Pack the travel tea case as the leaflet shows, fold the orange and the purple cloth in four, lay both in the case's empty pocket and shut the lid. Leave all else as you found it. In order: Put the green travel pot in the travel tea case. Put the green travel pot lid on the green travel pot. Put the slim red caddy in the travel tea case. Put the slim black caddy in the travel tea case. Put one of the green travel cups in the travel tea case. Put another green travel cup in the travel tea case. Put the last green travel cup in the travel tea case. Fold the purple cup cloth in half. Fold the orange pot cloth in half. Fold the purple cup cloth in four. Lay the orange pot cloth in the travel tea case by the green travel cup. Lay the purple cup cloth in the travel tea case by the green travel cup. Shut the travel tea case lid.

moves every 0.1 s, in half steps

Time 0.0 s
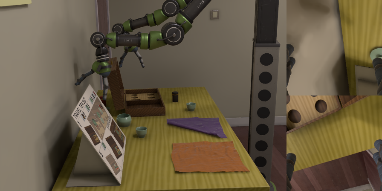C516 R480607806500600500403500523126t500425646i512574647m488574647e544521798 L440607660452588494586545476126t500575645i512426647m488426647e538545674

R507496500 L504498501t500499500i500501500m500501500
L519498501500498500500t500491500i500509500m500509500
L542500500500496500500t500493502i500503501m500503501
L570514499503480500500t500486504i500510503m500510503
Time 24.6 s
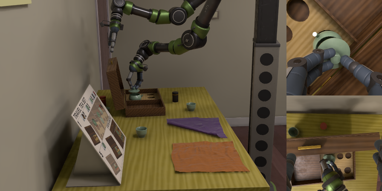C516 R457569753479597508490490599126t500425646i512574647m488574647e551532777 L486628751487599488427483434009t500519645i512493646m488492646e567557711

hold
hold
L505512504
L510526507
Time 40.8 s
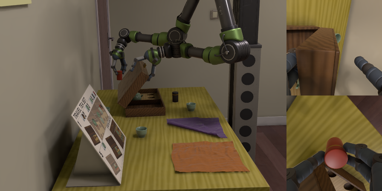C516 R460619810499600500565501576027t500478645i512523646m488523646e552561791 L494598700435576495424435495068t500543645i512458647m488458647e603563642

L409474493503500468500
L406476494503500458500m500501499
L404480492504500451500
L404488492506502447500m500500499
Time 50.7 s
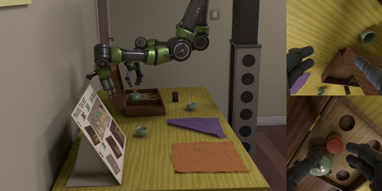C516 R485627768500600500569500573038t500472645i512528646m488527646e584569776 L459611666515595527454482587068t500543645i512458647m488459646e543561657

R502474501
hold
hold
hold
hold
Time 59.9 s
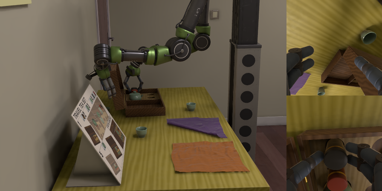C516 R484640781500600500599500512036t500473645i512527646m488527646e586569776 L459611666515595527454482587068t500543645i512458647m488459646e542561657

R500490500t500498500i500501500m500501500
R502474501t500498500
R502454501
R502434501
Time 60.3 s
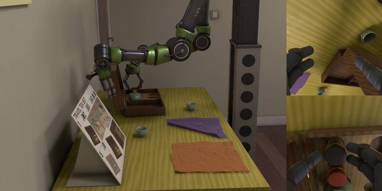C516 R483636781500600500599500512039t500471645i512528646m488528646e586569776 L459611666515595527454482587068t500543645i512458647m488459646e542561657

R502428501
R502430501
R503444500
hold
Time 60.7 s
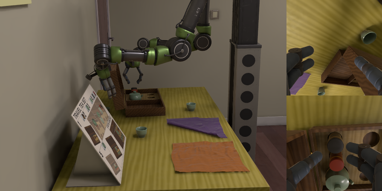C516 R483626781500600500599500512039t500471645i512528646m488528646e587569776 L459611666515595527454482587068t500543645i512458647m488459646e542561657

hold
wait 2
R502498501
hold
R510494510499498502500 L502506501500498500500
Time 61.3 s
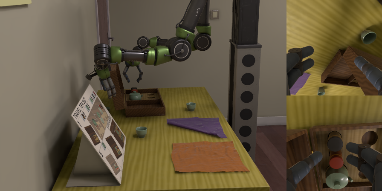C516 R483625781500600500599500512039t500471645i512528646m488528646e587569776 L459611666515595527454482587068t500543645i512458647m488459646e542561657

R521488525499492502500 L500522503500492500500
R544480549498484503500 L498536513499486502500
R562470575498476503500 L491542526500484503500
R581462596495468504500 L484542543499486502500
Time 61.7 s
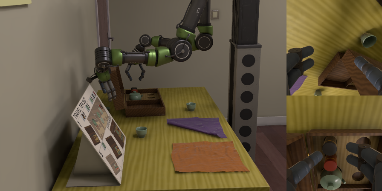C516 R488623787499600499598501518039t500471645i512528646m488528646e591569775 L458615667514595528449482584068t500543645i512458647m488459646e544562657

R592456608495464504500 L475538558500488500500
R597454615495462504500 L466532574501492496500
R598452617495460504500 L458522588501496491500
R599452616495460504500 L455514596501500488500
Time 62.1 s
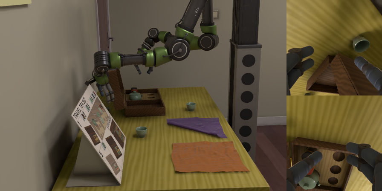C516 R502616804498600496593504536039t500471645i512528646m488528646e596569772 L454621677514595529445483582068t500543645i512458647m488459646e540560660

R596454614495460504500 L457508597499504487500
R585458601496466502500 L464506595498504489500
R571466583497472500500 L471506588499504492500
R552476557498480499500 L479506576500502493500
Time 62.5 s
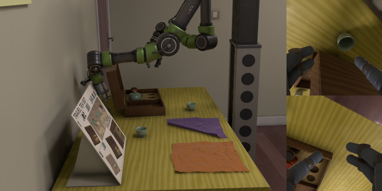C516 R515610819497600493585507552039t500471645i512528646m488528646e592569772 L447622691521594528446487583068t500543645i512458647m488459646e530555664

R531484535498488499500 L486506564501502496500
L493504547
R506496505 L497502528
hold
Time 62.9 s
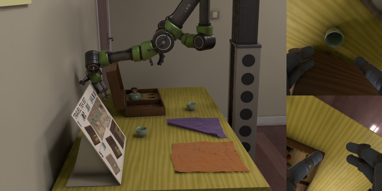C516 R519608824497600492582507557039t500471645i512528646m488528646e590569773 L445623700523593528446488583068t500543645i512458647m488459646e526553667

hold
hold
hold
R501504498 L503504500
R501518498e499518502 L503516500e497516500
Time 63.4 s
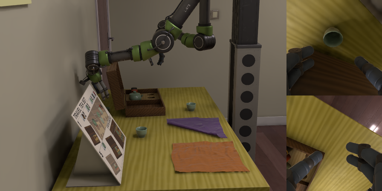C516 R519608824498600492582507557039t500471645i512528646m488528646e590569773 L445624700523593528446488583068t500543645i512458647m488459646e526552668

R501536498e499536502 L503534500e497534500
R503552500e499552502 L503552500e497550500
R503558500e499558502 L503560500e497556500
R503554500e499560502 L501554498e497558500
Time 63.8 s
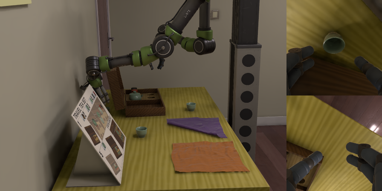C516 R519616824498600492582507557039t500471645i512528646m488528646e590575773 L445631700523593528446488583068t500543645i512458647m488459646e526558668

R503540500e499546502 L500538500e497544500
hold
hold
hold
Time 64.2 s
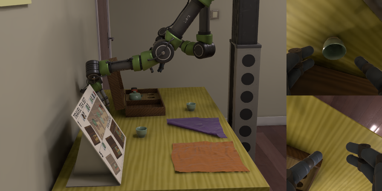C516 R519620824498600492582507557039t500471645i512528646m488528646e590581773 L445635700523593528446488583068t500543645i512458647m488459646e526564668

hold
L508514506
L513528512
L515540516
L517544515
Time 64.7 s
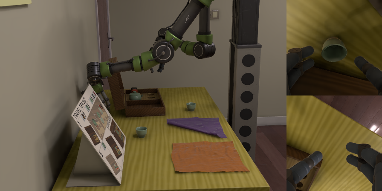C516 R519620824498600492582507557039t500471645i512528646m488528646e590581773 L446638702523593528446488583068t500543645i512458647m488459646e526564668

L515542513
L513538509
L510528507
hold
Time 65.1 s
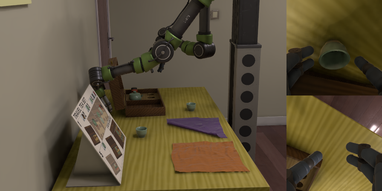C516 R519620824498600492582507557039t500471645i512528646m488528646e590581773 L448644704523593528446488583068t500543645i512458647m488459646e526564669

hold
hold
hold
Lt500496500i500504500m500504500
Lt500495500i500505500m500505500
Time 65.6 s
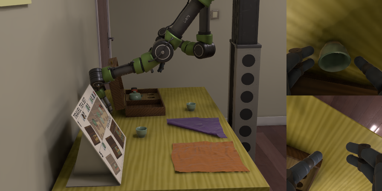C516 R519620824498600492582507557039t500471645i512528646m488528646e590581773 L448645704523593528446488583065t500542645i512460647m488460646e526564669

Lt500495500i500505500m500505500
Lt500495500i500505500m500505500
Lt500495500i500505500m500505500
Lt500495500i500505500m500505500
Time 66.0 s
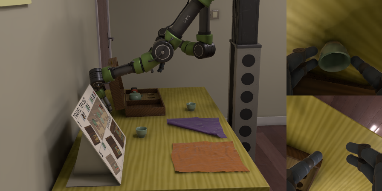C516 R519620824498600492582507557039t500471645i512528646m488528646e590581773 L448645704523593528446488583053t500536645i512465647m488466646e526564669

Lt500495500i500505500m500505500
Lt500495500i500505500m500505500
Lt500495500i500505500m500505500
Lt500501500i500501500m500505500
Lt500497500i500502500m500501500
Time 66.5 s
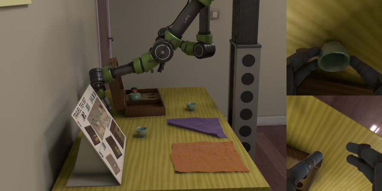C516 R519620824498600492582507557039t500471645i512528646m488528646e590581773 L448645704523593528446488583046t500533646i512469647m488471647e526564669

Lt500492498i500506499m500504499
Lt500486497i500509498m500507498
Lt500486497i500511498m500509498
Lt500487497i500512497m500511498
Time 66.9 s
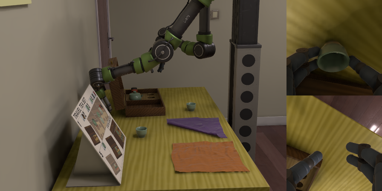C516 R519620824498600492582507557039t500471645i512528646m488528646e590581773 L448645704523593528446488583043t500530645i512469647m488470646e526564669

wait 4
L501498498
hold
hold
L497478493
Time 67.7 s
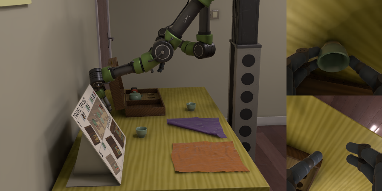C516 R519620824498600492582507557039t500471645i512528646m488528646e590581773 L448645704523593528446488583042t500530645i512470647m488471647e526564669

L493460483
L494448456
L498448427
R501498498 L505454397500502500500
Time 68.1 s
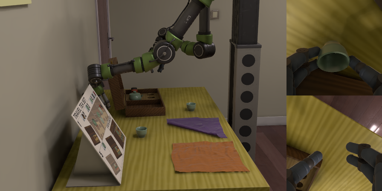C516 R519620824498600492582507557039t500471645i512528646m488528646e590581773 L447638697523593528446488583042t500530645i512470647m488471647e527565667

L511462379
L525468370500504500500
L544470371500504500500
L578470391500508500500
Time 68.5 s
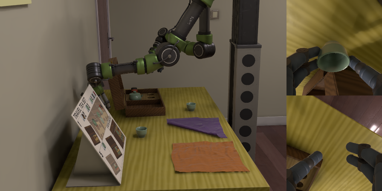C516 R519620823498600492582507557039t500471645i512528646m488528646e590581773 L451633678523593528447488584042t500530645i512470647m488471647e531567660

L615470420500510500500
L646472458500512500500
L666474492498514499500
L675476518500516497500
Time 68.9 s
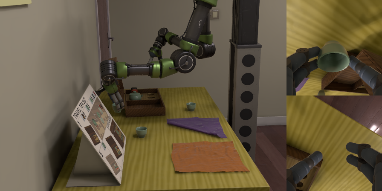C516 R519620823498600492582507557039t500471645i512528646m488528646e590581773 L471630671524593526453488587042t500530645i512470647m488471647e548575659

L676478540500516497500
L664480567501518498500
L649482595501518498500
L619484626501516498500
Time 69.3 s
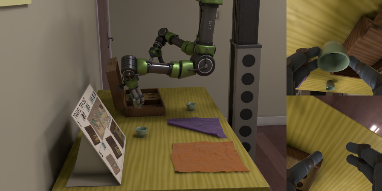C516 R519620823498600492582507557039t500471645i512528646m488528646e590581773 L496627681526593524461488591042t500530645i512470647m488471647e571580664

L590488649501516498500
L561490665501514498500
L538494676501512498500
L525496681501510498500
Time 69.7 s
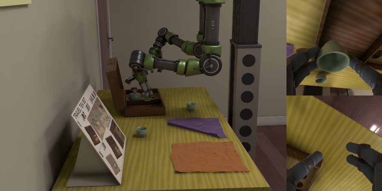C516 R519620823498600492582507557039t500471645i512528646m488528646e590581774 L505625705529593521467489594042t500530645i512470647m488471647e580581666

L518496683502510501500
L515496684502510501500
L516496687502510501500
L514496685503510500500
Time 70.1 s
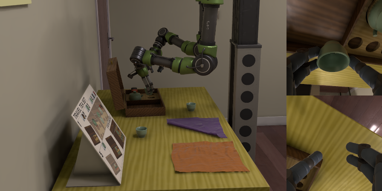C516 R519620823498600492582507557039t500471645i512528646m488528646e590581773 L508625732530593519473489596042t500530645i512470647m488471647e575581668

L515498681503510500500
L512510664503508500500
L509524642502506501500
L506538611
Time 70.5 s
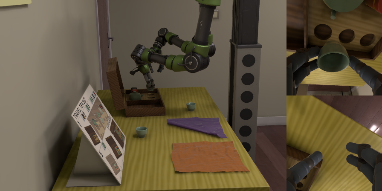C516 R519620824498600492582507557039t500471645i512528646m488528646e590581773 L509627757531593518477489597042t500530645i512470647m488471647e566579676

L503542581
L501532550
hold
L500506510
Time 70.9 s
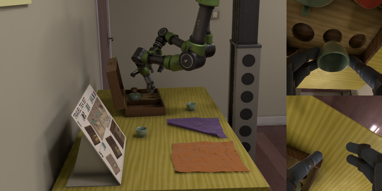C516 R519620824498600492582507557039t500471645i512528646m488528646e590581773 L509632765531593518478489597042t500530645i512470647m488471647e562578681

hold
hold
hold
L503516500
L504532501
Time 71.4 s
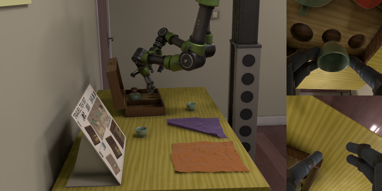C516 R519620824498600492582507557039t500471645i512528646m488528646e590581773 L509632765531593518477488597042t500530645i512470647m488471647e561578682

L506542502
L504542501502502501500
L503538500
L503532500
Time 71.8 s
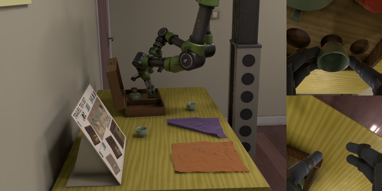C516 R519620824498600492582507557039t500471645i512528646m488528646e590581773 L510639766531593518478488597042t500530645i512470647m488471647e561578682

L501528498500500500500
L501526498
hold
hold
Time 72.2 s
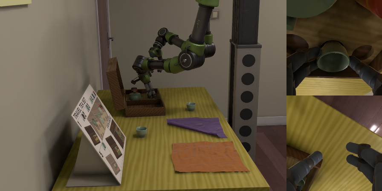C516 R519620824498600492582507557039t500471645i512528646m488528646e590581773 L510643766531593518478488597042t500530645i512470647m488471647e560577683

hold
hold
L501502498t500491498i500509498m500508498
Lt500497500i500503500m500503500
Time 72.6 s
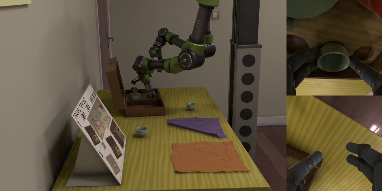C516 R519620824498600492582507557039t500471645i512528646m488528646e590581773 L510643766531593518478489597043t500530645i512470646m488471647e560577683

Lt500501500i500499500m500499500
Lt500502500i500498500m500498500
Lt500503500i500496501m500496500
Li500496501
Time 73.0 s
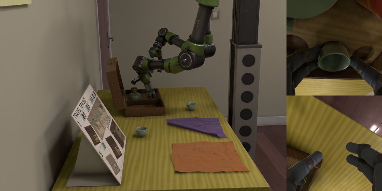C516 R519620824498600492582507557039t500471645i512528646m488528646e590581773 L510643766531593518478489597048t500534645i512469646m488468647e560577683

Li500495501
hold
L502500497i500494501
L502484497i500493501
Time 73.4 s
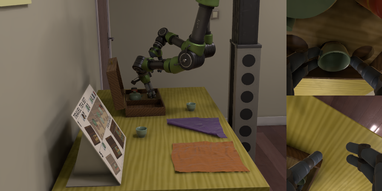C516 R519620824498600492582507557039t500471645i512528646m488528646e590581773 L510643766531593518478488597049t500534645i512468646m488467647e560577683

L502466497i500493501
L501444498
L501430498t500501500i500501500m500499500
L501428498i500503500
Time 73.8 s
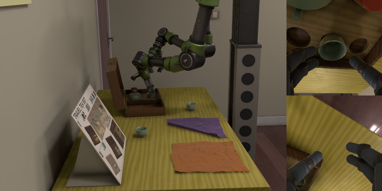C516 R519620824498600492582507557039t500471645i512528646m488528646e590581773 L510636766531593518478488597053t500534645i512463647m488467647e561578682

L502436497
L502454497
hold
hold
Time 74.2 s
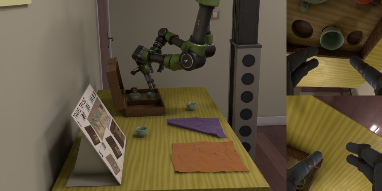C516 R519620824498600492582507557039t500471645i512528646m488528646e590581773 L510629766531593518478488597052t500535645i512465647m488466647e562578682

hold
hold
hold
R508494471500494497500t500495500i500505500m500505500 L508484479t500504500i500497500m500496500
R516490440499488494500t500487500i500513500m500513500 L516466455499498502500t500513500i500488500m500487500
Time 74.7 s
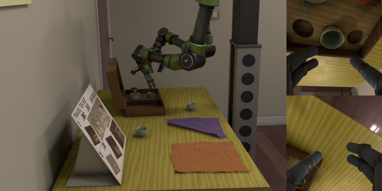C516 R519620822498600491581506558043t500469645i512530646m488530646e590581773 L510628765531593518478488597055t500537645i512464647m488465647e562578681

R529482395500478490500 L519452412496494505500t500516500i500484500m500484500
R540478359499472487500 L517444377496490509500t500513500
R548474335499466484500 L510450347492486514500
R553474321499464484500 L499460331488484516500
